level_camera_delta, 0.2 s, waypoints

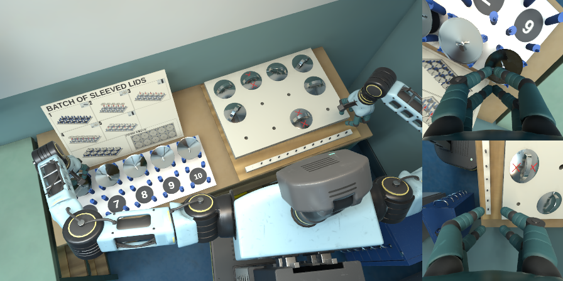R 483 1050 494, 0 100 0, -35 0 94, 25, tips 19 -21 131, 19 21 131, -19 20 131, -19 -21 131. L -465 1135 303, 2 100 0, -64 1 -77, 0, tips 19 8 130, 19 -8 131, -19 -6 130, -19 5 130. Base. Camera 2057, 0 93 36, 100 0 0

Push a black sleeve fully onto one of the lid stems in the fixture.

R500500500500500500501i500500500m500500500r500500501 L471509491500500502500t500489495i500518490m500517492r500483491 B500500500
